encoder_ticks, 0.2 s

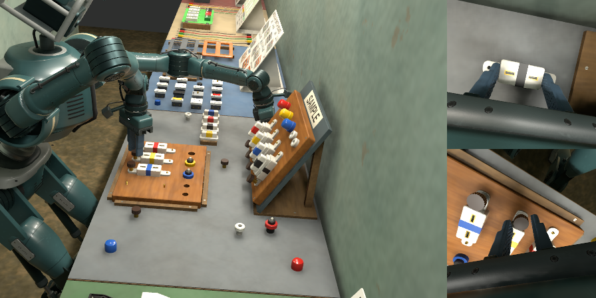R joints 128 8 -115 122 -63 58 48, 282 3 858, 0 0 -100, -76 65 0, 31. L joints 84 33 -81 55 73 -73 27, 681 297 824, 36 2 -93, 8 -100 0, 68. Torso joints 260. Base. Camera 696 -1318 1595, -10 88 -46, 98 15 8
3504,2142,745,3438,1331,2705,2594,31,3003,2426,1131,2676,2879,1221,2356,68,260,0,0,2048

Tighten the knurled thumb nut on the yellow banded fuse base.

3520,2134,734,3438,1347,2692,2663,14,3003,2427,1131,2677,2879,1220,2355,58,259,0,0,2048
